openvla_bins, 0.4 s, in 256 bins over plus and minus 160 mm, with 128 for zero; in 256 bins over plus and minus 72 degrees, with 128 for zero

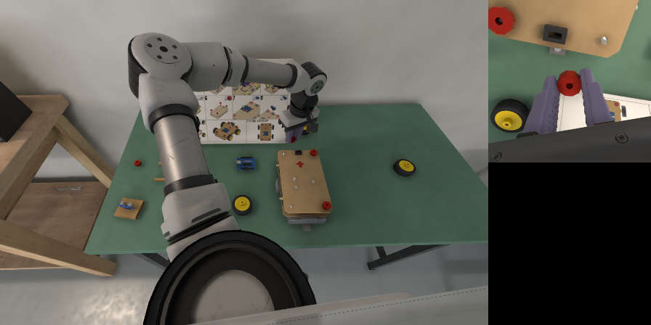R 165 -83 712, 0 57 82, -91 34 -24, 23. Base. Head -7 54. Camera 633, 0 -58 -81

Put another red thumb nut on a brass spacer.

112 144 115 128 89 73 31 128 128 128 128 128
